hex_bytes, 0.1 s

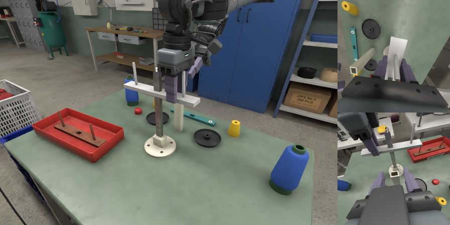R 48 200 588, -50 52 -69, -81 -1 58, 54. L 19 212 438, 0 100 0, -57 0 -82, 36. Base. Camera 1171, 0 52 85, 100 1 0

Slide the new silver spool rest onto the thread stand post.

8008008008008008006E480280190D800800800BA7800800800
